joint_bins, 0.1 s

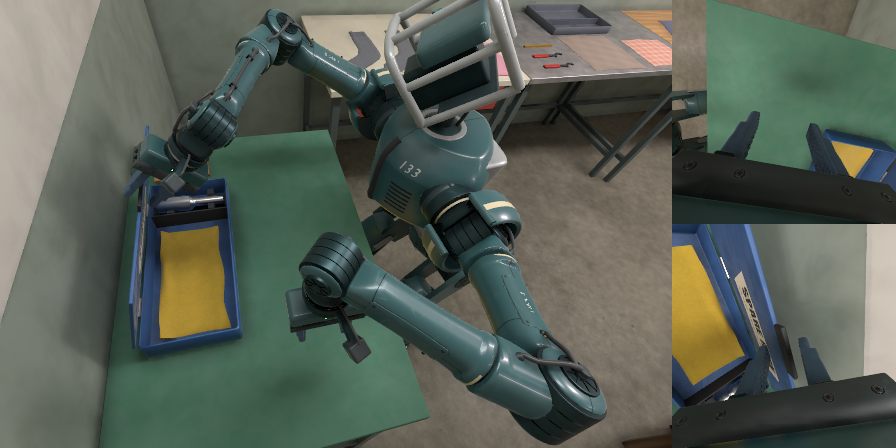R joints 124 10 -110 77 81 -71 -15, 625 -30 1054, 72 -8 -69, 69 -8 72, 37. L joints 134 63 -110 112 -65 102 -48, 378 292 1000, -1 1 -100, 100 -10 -1, 60. Torso joints 262. Base. Camera 476 481 1573, -27 -54 -80, -94 33 9

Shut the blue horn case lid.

132 131 127 146 126 126 142 86 128 128 128 128 128 128 128 139 128 128 128 128
